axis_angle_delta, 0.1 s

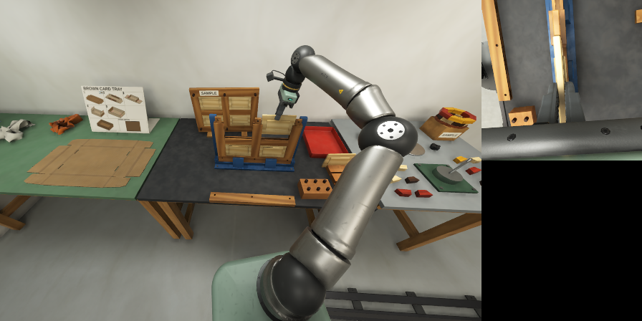R 598 -119 325, 4 21 -98, 98 -20 -1, 8. Base. Head -9 47. Camera 11 137 705, 67 -11 -73, -16 -99 0

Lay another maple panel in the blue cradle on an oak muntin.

position: 0.0 0.0 -2.2; gripper: 0.0
base: 0.0 0.0 0.0
